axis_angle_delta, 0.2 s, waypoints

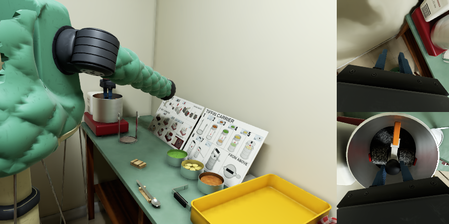R 798 114 1071, 0 0 -100, -42 -91 0, 37. L 588 420 1134, 40 4 -91, 9 -100 0, 32. Base. Camera -617 -657 1442, 93 23 -27, 26 -96 7

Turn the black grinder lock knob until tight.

right position: 0.0 0.0 -0.1; rotation: -0.02 0.00 -1.00 23.5; gripper: 2.7
left position: 0.0 0.0 0.0
base: 0.0 0.0 0.0
